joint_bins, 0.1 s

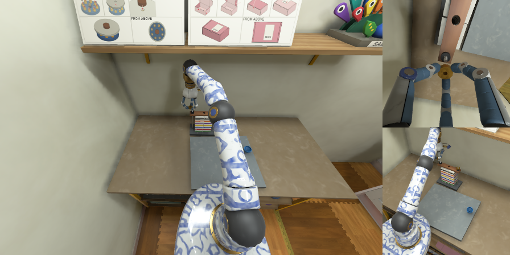R joints -5 60 38 35 -32 91 -140, 664 166 243, 0 0 -100, -97 26 0, 24, tips 0 -21 146, 17 9 146, -17 10 146. Torso joints 574. Base. Camera 18 152 776, 66 1 -75, 1 -100 0

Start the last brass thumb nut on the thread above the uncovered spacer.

131 127 128 131 128 126 127 17 128 128 128 128 128 128 128 128 128 128 128 128 128
